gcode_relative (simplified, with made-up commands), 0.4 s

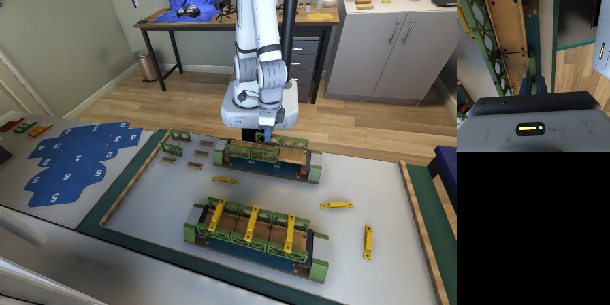R 374 100 102, 0 0 -100, -99 13 0, 9. Camera 926 112 599, -67 -19 -72, -18 98 -10

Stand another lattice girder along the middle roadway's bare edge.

G91 G1 X0.0 Y-0.1 Z-4.2 A0.0 B0.0 C0.0 S0.0
